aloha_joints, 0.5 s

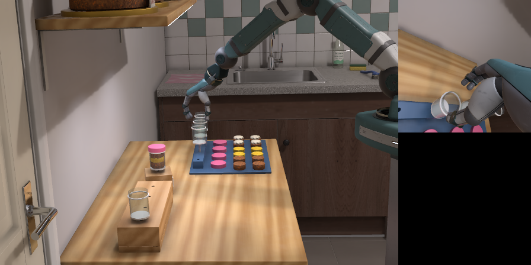R joints 59 44 84 15 0, 424 -571 163, 0 0 -100, 52 -86 0, 60, tips 15 9 124, 21 84 125, 4 84 125. Torso joints 696. Base. Camera 1238 1236 643, -40 -88 -26, -91 42 -3
[1.026, 0.760, 1.470, 0.271, 0.001, 0.63, 0.015, 0.009, 0.124, 0.021, 0.084, 0.125, 0.004, 0.084, 0.125, 0.696, 0.000, 0.000, 0.000]

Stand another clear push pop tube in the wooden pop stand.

[1.026, 0.831, 1.479, 0.189, -0.001, 0.63, 0.015, 0.008, 0.124, 0.021, 0.085, 0.125, 0.004, 0.085, 0.125, 0.696, 0.000, 0.000, -0.001]
